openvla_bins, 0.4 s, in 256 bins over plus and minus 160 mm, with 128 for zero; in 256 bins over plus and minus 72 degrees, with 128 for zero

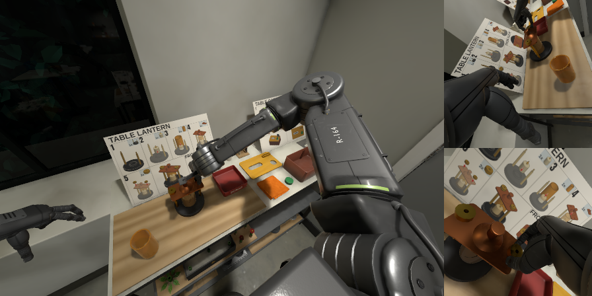R -94 120 565, 1 77 63, -50 -54 67, 10, tips 13 24 104, 12 57 105, 5 36 56, -8 33 51, -18 33 46. L -393 207 351, 0 77 64, -49 56 -67, 81, tips 13 11 103, 20 -89 104, 5 -90 105, -9 -34 55, -18 -33 50. Base. Camera 591, 0 -77 -64

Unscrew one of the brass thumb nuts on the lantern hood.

129 128 128 128 77 85 0 128 128 128 128 128 128 128 128 127 128 128 126 128 129 127 128 128 128 128 128 128 255 128 128 128 128 128 128 128 128 128 128 128 128 128 128 128 128 128 128
